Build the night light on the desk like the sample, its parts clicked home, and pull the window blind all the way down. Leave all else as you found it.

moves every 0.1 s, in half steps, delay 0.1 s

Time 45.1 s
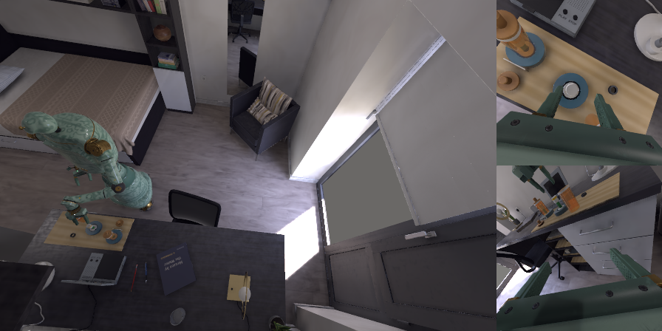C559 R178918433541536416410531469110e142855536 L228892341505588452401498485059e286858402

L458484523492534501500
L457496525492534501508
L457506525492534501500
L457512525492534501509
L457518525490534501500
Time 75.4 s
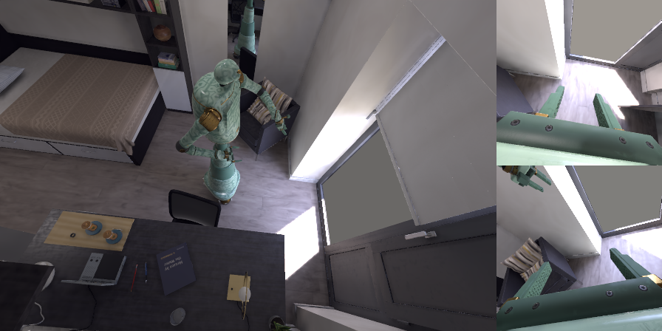C559 R518843486586536535524531408110e410784454 L617817533561579490484500401055e556771605

B510494509
B514491512
B518489515
B521487518
B523486521
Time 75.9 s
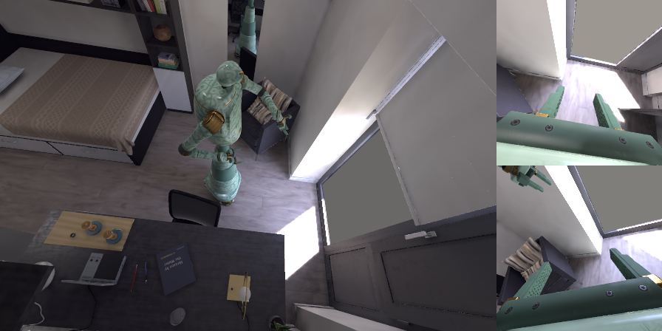C559 R524843482585536538528531409110e418784446 L621817533561579492488500401055e557771602

B526484523
B529482526
B531482527
B533480529
B534479530
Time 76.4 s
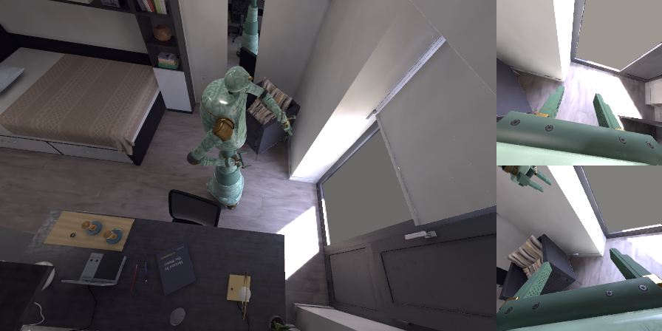C559 R539843473581536546536531412110e436784428 L631817533561579498497500400055e561771597

B535479531
B536479531
B537478531
B536478531
B536479532
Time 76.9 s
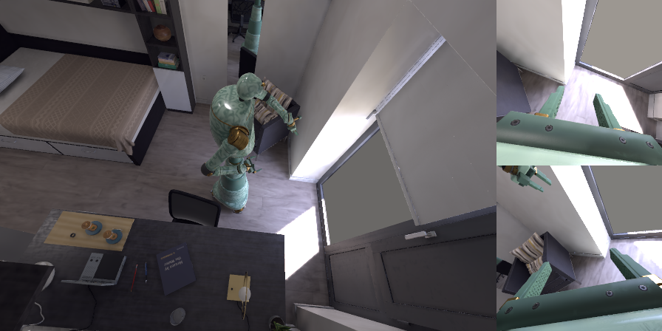C559 R560843464575536555546531417110e463784408 L644817535561579505509500400055e567771589

B534480530
B533480529
B531481527
B529482526
B527484524
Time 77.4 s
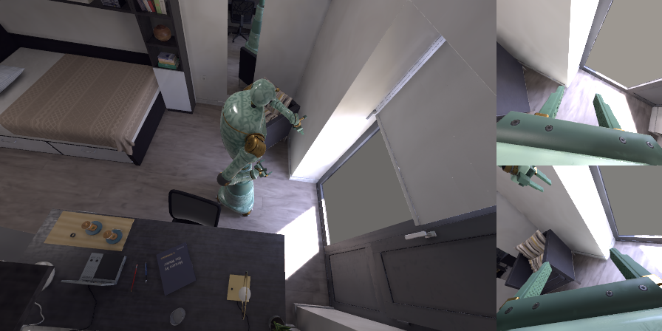C559 R580843458568536563555531423110e490784391 L656817538560579512520500402055e573771584

B524485521
B521487518
B517489515
B513492512
B510494509
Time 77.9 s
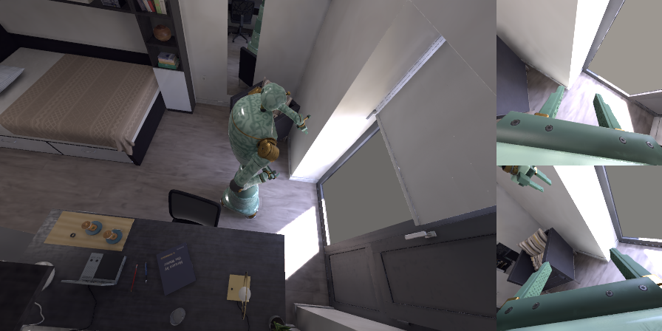C559 R595844455563536568561532427110e510784382 L664817540559579517528500404055e578771580

B506496505
hold
hold
hold
hold
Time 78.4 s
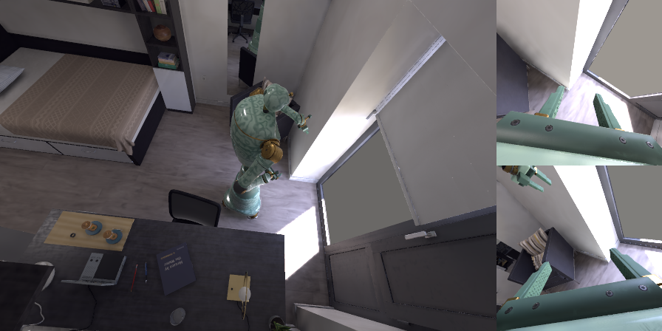C559 R598843455562536570562531428110e515784380 L666817541559579518529500404055e579771579

hold
hold
L505472506502498496500
L507442511505498491497
L510418515507496489500
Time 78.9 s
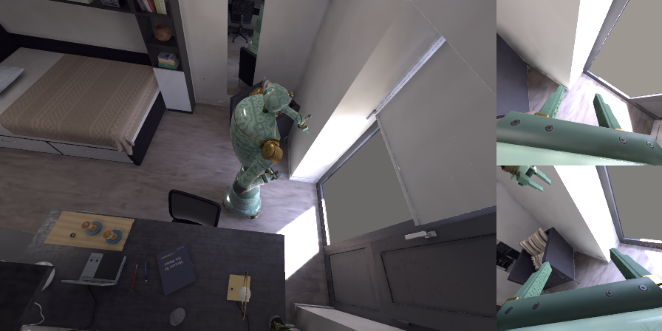C559 R598843455562536570562531428110e515784380 L666816541559579518530500404055e579770579

L514402518507494487500
L516396520509494487500
L517390522509494487497
L514394520509494487500
L514392520508494485500
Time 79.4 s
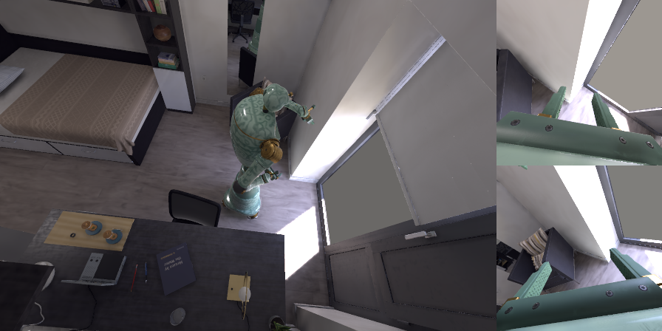C559 R598843455562536570562531428110e515784380 L670788547567569527534503406049e582763582

L514394520508494485500
L516392520508494485496
L514394518507494487500
L512392519507494487500
L508392519508494485500
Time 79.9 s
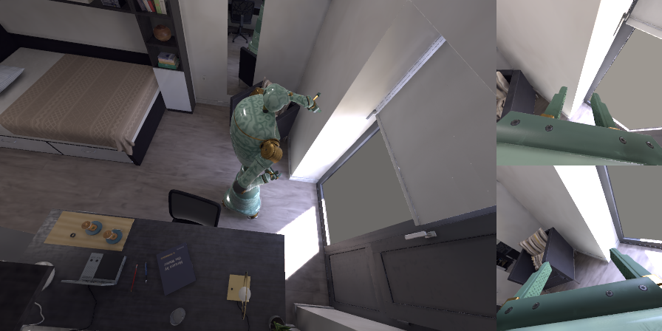C559 R598843455562536570562531428110e515784380 L674759552574557535540504408045e588754583

L504392518508494485497
L502390518508494485500
L500390518508494485500
L496390517508494485500
L494392515508494485497
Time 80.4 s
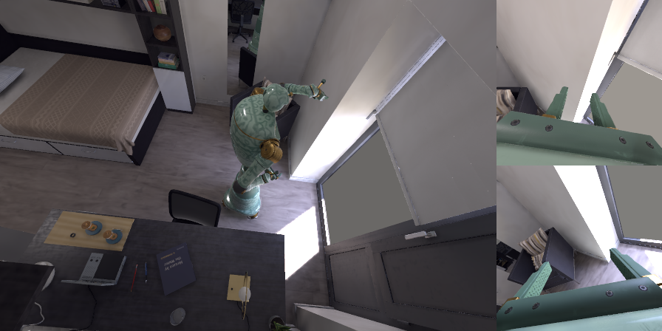C559 R598843455562536570562531428110e515784380 L675732557578545542545505411042e594743582

L489390513508494485500
L487392514508496485500
L485394514508496485500e517458486
L481392512508494485500e515458488
L477392513508494485500
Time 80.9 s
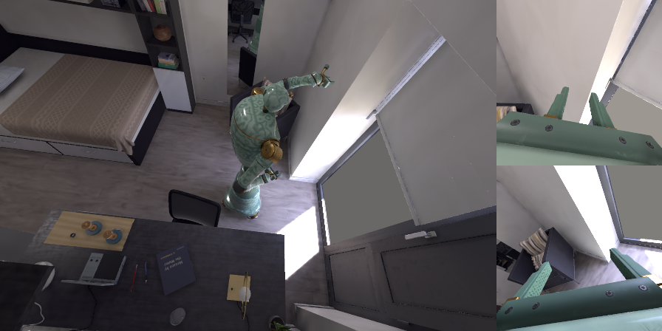C559 R597843455562536570562531428110e514784380 L672699561582529550551505414039e599730580

L475392511508494485496
L471394509509494487500
L469394510508494485500
L467396508508494485500
L465396508508494485500
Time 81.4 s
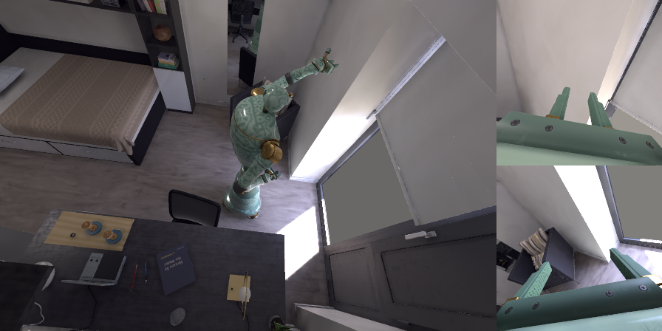C559 R598843455562536570562531428110e515785379 L665670564581515556556505417035e601716577

L465398508509494487500
L465396508508496485497
L462396506508496485500
L461396509508494485496
L463396508508494485500
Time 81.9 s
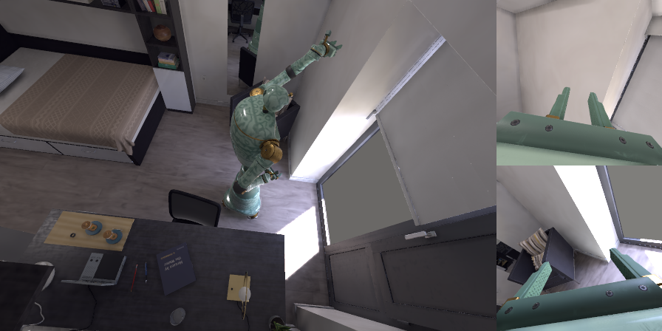C559 R598843455562536570562531428110e515785379 L656641567579500561561503421035e599699573

L464398506508496485500
L464400506508496485500
L464406506507496487500
L474430503505496489500
L484456502505498493500
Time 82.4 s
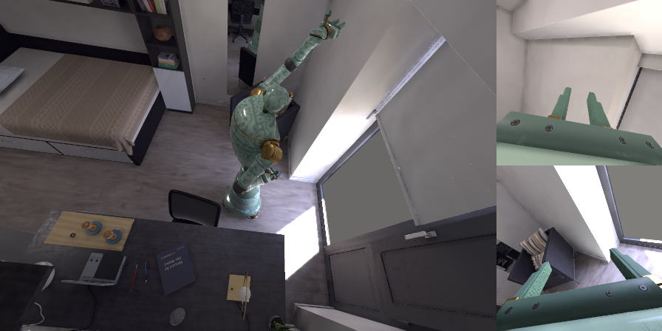C559 R598843455562536570562531428110e515785379 L646614569575486564565501424031e593683568

L494480503
L500494502
L502500502500500498500
hold
L500500498
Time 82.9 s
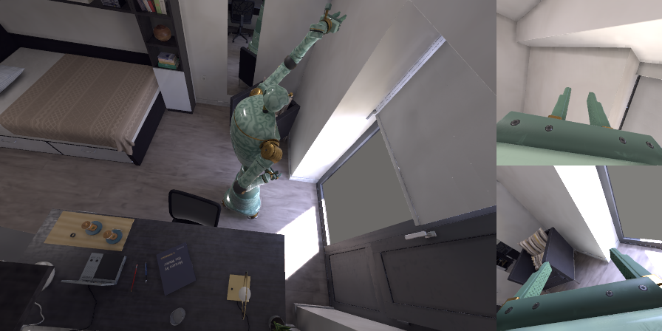C559 R598843455562536570562531428110e515785379 L644608569574483565566500425031e591680567

hold
hold
hold
B502499500
B505497501
B507496501
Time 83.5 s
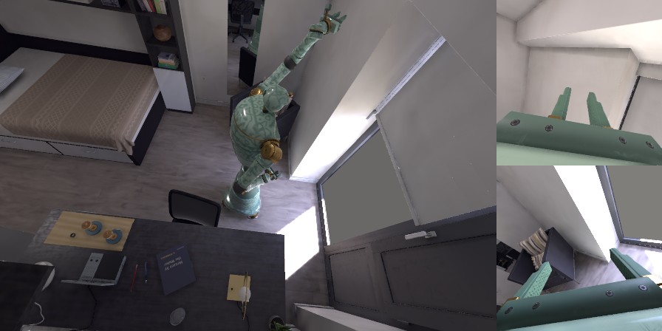C559 R598843455562536570562531428110e515785379 L644608569574482565566500425031e591680567

B509495501
B511493501
B513492502
B515491502
B518490502
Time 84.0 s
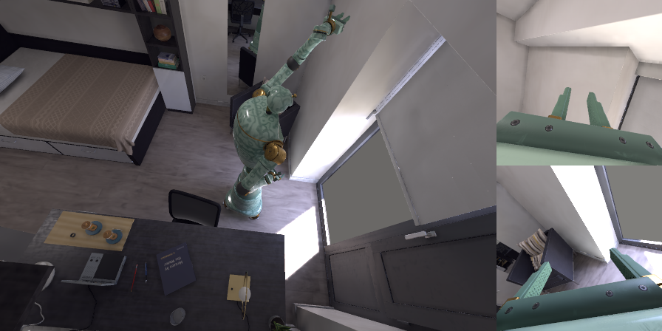C559 R604843453562536570562531429110e521785376 L649608567574482565566500425031e596680565

B520489502
B522488503
B523486503
B525485503
B527485503
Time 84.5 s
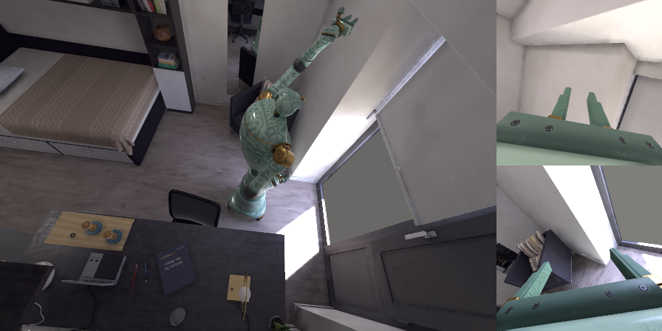C559 R614843449561536570563531429110e534785371 L659608564573482566567500426031e607680560

B529484504
B530482504
B530482504
B532482504
B534481504
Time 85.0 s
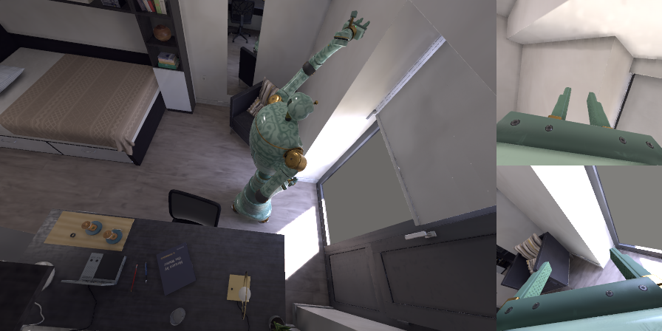C559 R633843443560536571564531430110e552785364 L677608558572483567568500427031e623680554

B534480504
B535479504
B536479504
B537479505
B537479505
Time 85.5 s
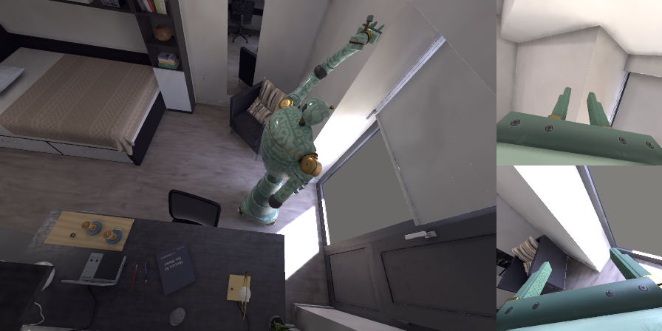C559 R654843436559536572565531431110e575785356 L695608552571482568569500428031e642680547

B537479505
B537478504
B538478504
B538478505
B537479505
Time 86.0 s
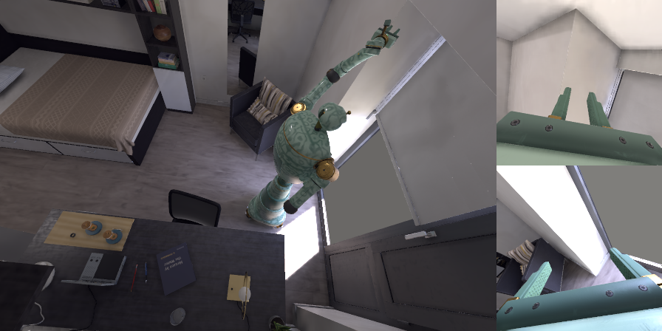C559 R674843430558536573566531432110e599785348 L714608547570482569570500429031e663680540

B536479505
B535479504
B536479504
B535480504
B534481504
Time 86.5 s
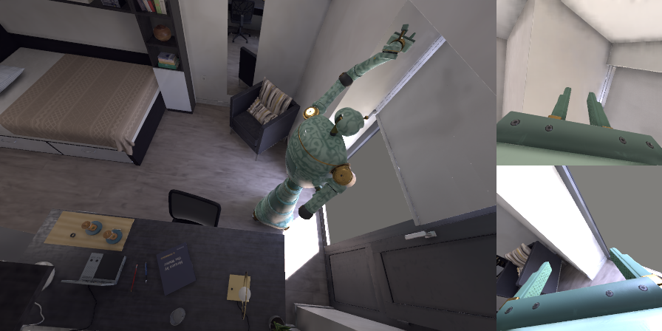C559 R699843422556536574568531433110e622785340 L736608540569482570572500430031e683680534

B532482504
B531482504
B530482504
B529483504
B527484504
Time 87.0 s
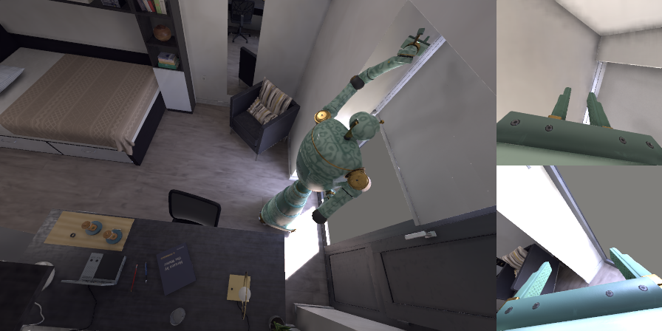C559 R718843417555536575569531434110e643785334 L754608536568482572573500431031e701680528

B525486503
B524487503
B521488503
B519489502
B517490502
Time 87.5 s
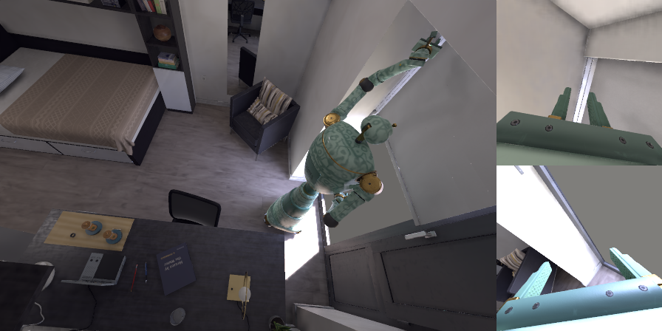C559 R734843414554536576569531435110e659785329 L768608532567483572574500432031e715680524

B516491502
B513492502
B511493501
B509495501
B507496501
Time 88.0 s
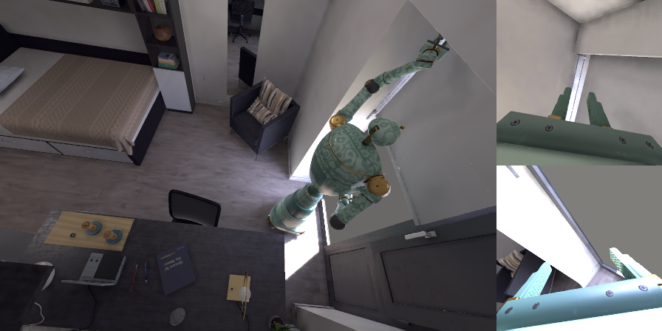C559 R742844411554536576570532436110e669785326 L776608530566483573574500433031e723680522

B504497500
hold
hold
hold
hold
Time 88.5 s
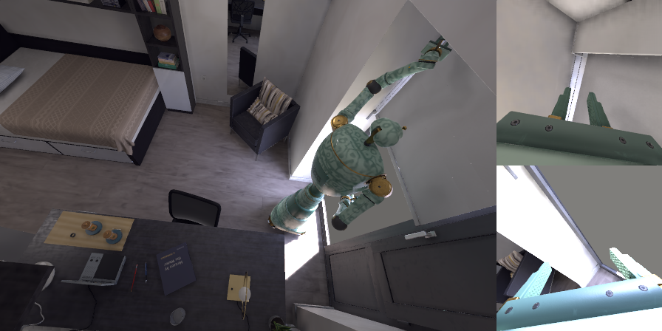C559 R745843410554536576570531436110e671785326 L778608529566482573574500433031e725680521

hold
hold
hold
hold
hold
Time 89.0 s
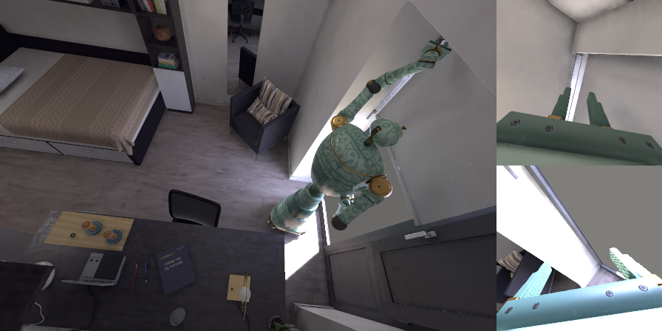C559 R745843410554536576570531436110e671785326 L778608529566482573574500433031e725680521

L515488524500498500493
L532476551500498500485
L544468569500498500500
L549464579500496500497
L542470568
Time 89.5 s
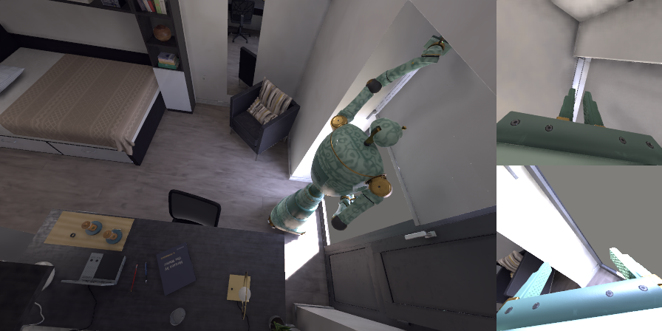C559 R745843410554536576570531436110e671785326 L784604539565483574575500434016e723677520

L528478547502498498500
L515486522
L505494507
L500498502
hold
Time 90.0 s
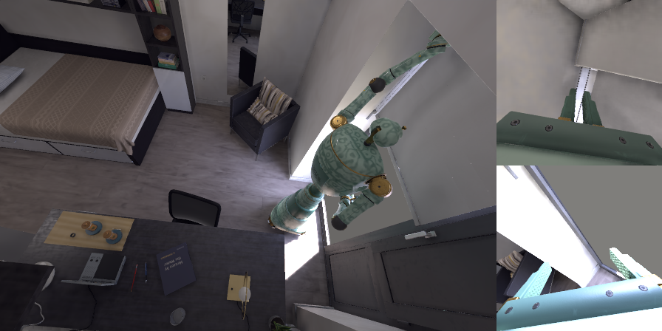C559 R745843410554536576570531436110e671785326 L791599550564483575576500435013e723672514

hold
hold
hold
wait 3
L500498498
hold
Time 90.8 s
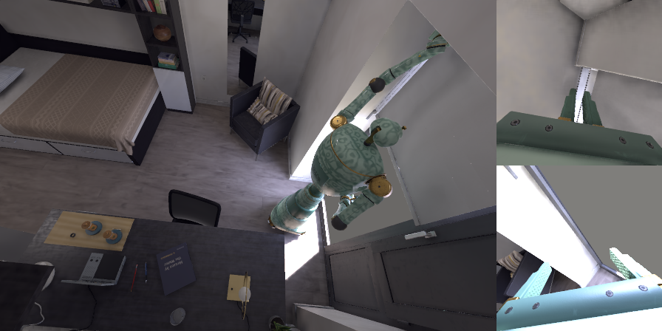C559 R745843411554536576570531436110e671785326 L791599550564482575576500435013e723672515

hold
hold
L508498513
L517496524
L523496528
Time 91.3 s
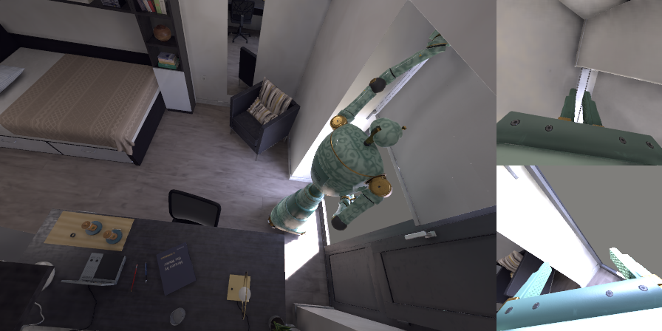C559 R745843411554536576570531436110e671785326 L792598552564482575576500435013e723672514

L525496525
L523496524500500500500
L516496520
hold
L500498502
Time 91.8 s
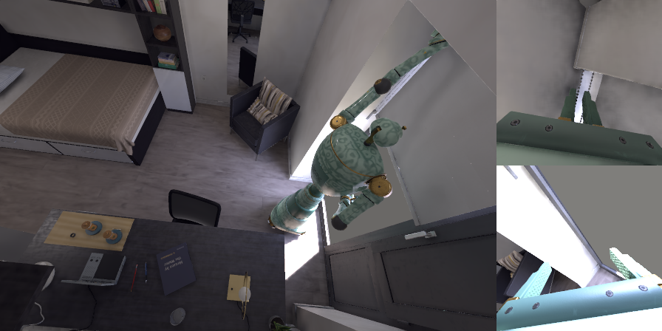C559 R745843411554536576570531436110e671785326 L798598558564483575576500435013e723666504

hold
L500500502500500500487
hold
L500500498
hold
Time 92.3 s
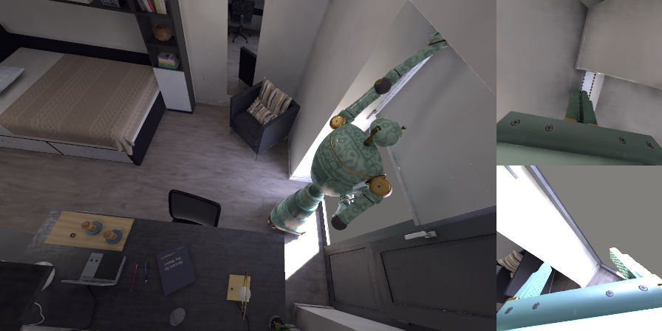C559 R745843411554536576570531436110e671785326 L797598559564483575576500435003e723666503

L504502496
L504520496
L504540496
L504564496
L506588495
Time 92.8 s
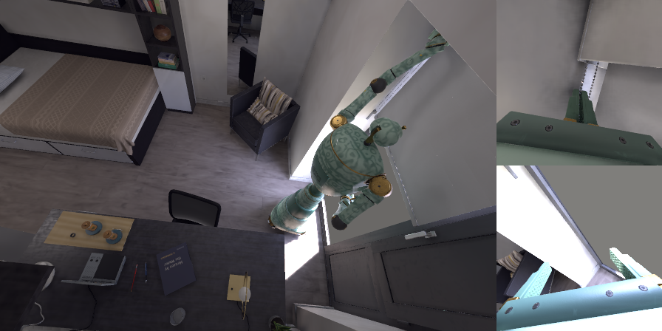C559 R745843411554536576570531436110e671785326 L797601559563481575577500436003e724672513

L506604495
L506610497e490582574
L506612497
L506610497
L506612497
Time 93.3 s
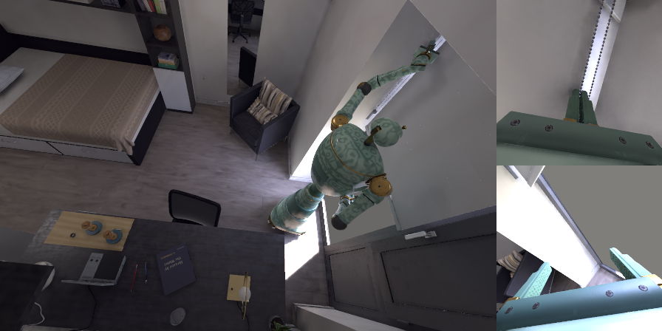C559 R745843411554536576570531436110e671785326 L797626559563480575576499436003e723694534

L506612497496500504500
L506612497
L506614497
L506614497
L506614497
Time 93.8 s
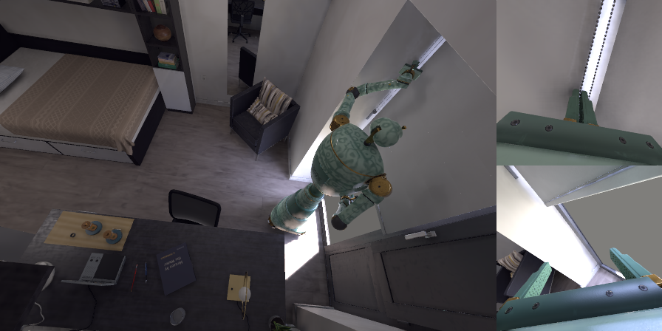C559 R745843411554536576570531436110e671785326 L797656559563480575577499436003e716713545

L506616499
L506616499e466544518
L506616499e467538514
L506614499
L506596499
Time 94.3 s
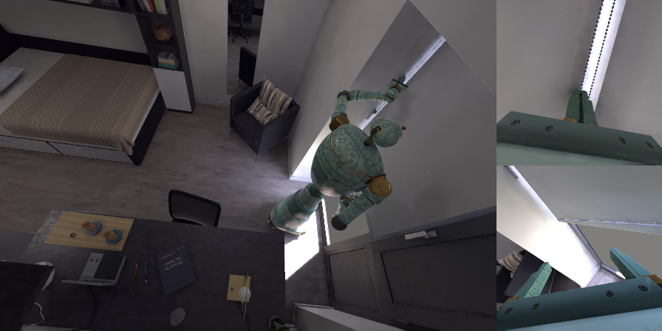C559 R745843410554536576570531436110e671785326 L797684559563479575577500436003e707726550

L508572499
L508548499
L506532499
hold
hold
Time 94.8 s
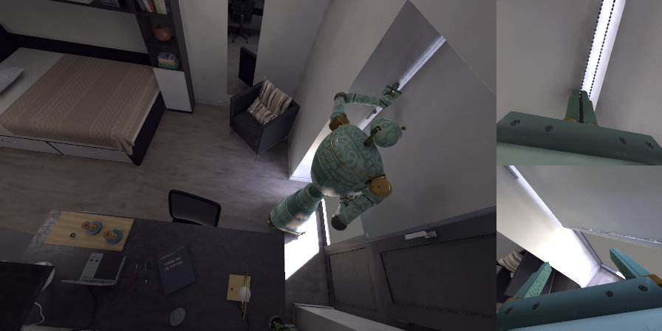C559 R744843410554536576570531436110e671785325 L797694558563480575577500436003e704731551

hold
L506512499494502505510
L506504499
L504476500
L502448500
L498422498
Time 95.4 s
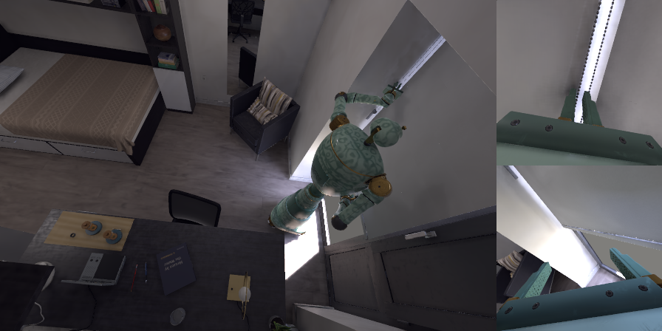C559 R745843411554536576570531436110e671785325 L798692559564482575576500435013e705730551

L496406498
L498400498
L500398500
L500398500e526448483
L498398498
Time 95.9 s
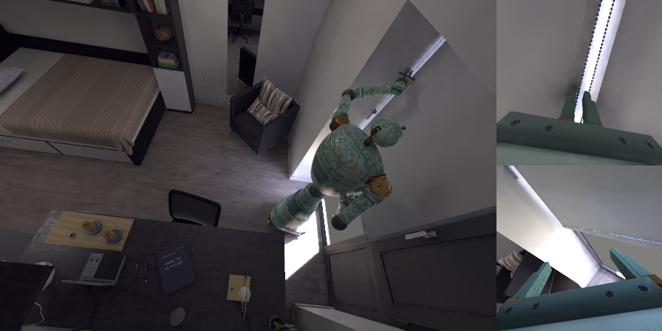C559 R745843411554536576570531436110e671785326 L798666559564483575576500435013e713720548

L498400496
L498400498502500500500
L500400498
L498400498
L498398498
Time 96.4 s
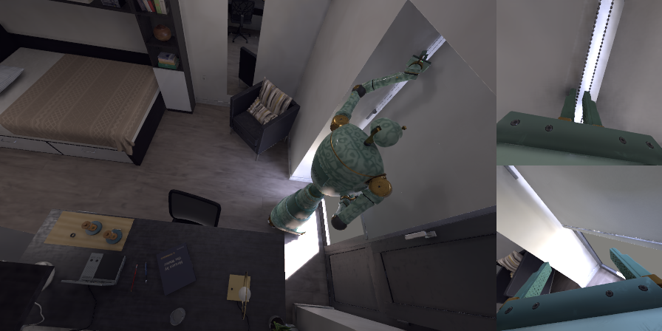C559 R745843411554536576570531436110e671785326 L798638559564483575576500436013e721704540

L498398498
L498400498
L498400498
L500404498
L500412498
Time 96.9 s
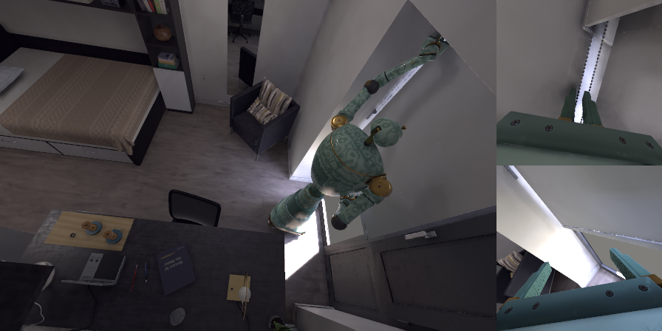C559 R745843411554536576570531436110e671785326 L798611559564484575576500435013e725683525

L500432498
L498454498502500498487
L498480500
L504492496
L506508495
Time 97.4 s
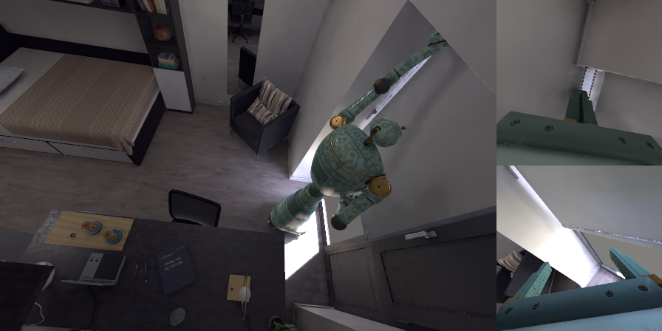C559 R744843411554536576570531436110e671785326 L797599559563484576577500436003e723667504

L504528498
L506554497
L506584497e504578586
L506606497e498586587
L506614497
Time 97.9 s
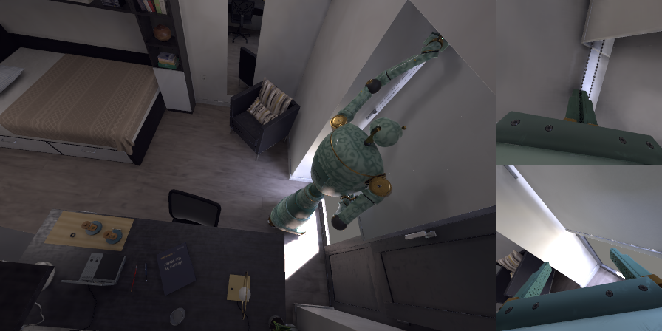C559 R745844411554536576570531436110e671785326 L797611559563480575577500436003e724680522

L506612497
L506612499
L506616499
L506616499
L506614499
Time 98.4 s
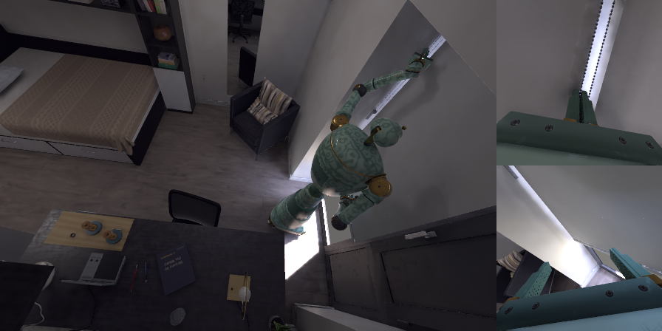C559 R745843411554536576570531436110e671785325 L797639559563480575576500435003e721702539

L506618499
L506618499
L508620499e469550524
L508618499
L508620499
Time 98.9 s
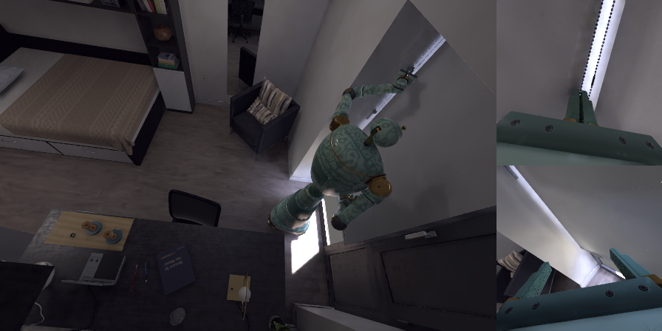C559 R745843410554536576570531436110e671785325 L797666558563479575577499436003e713718547

L508618501495500507500
L508618501
L508606501
L508584501
L508558501
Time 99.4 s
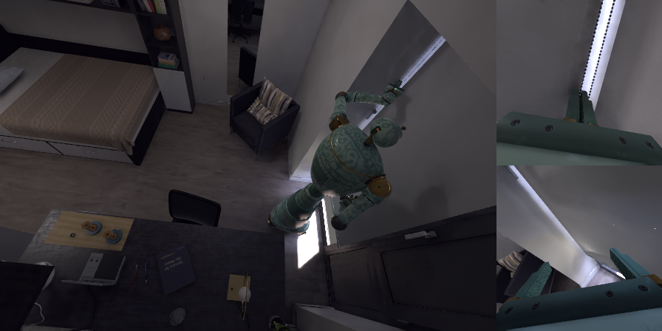C559 R744843410554536576570531436110e671785325 L797690558562479575577500436003e706729551

hold
L508524501494502505500
hold
hold
L508518501494502505510
L508510501
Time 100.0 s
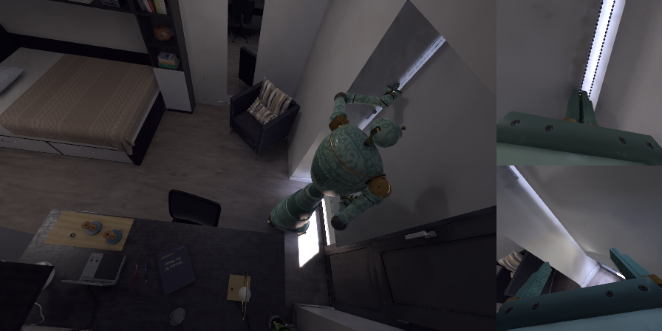C559 R744843410554536576570531436110e671785326 L797694558563480575577500436003e704731551

L502476502498500502500
L498448498
L498422498
L498408498e523458489
L500400498
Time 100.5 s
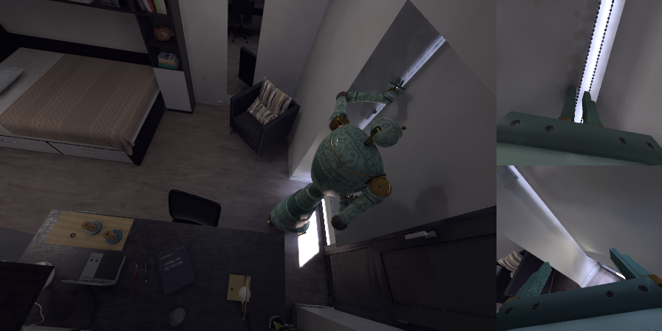C559 R745843411554536576570531436110e671785326 L798688559563483575577500436013e708727550

L500400498
L498400498
L498400498
L498398498
L498400498
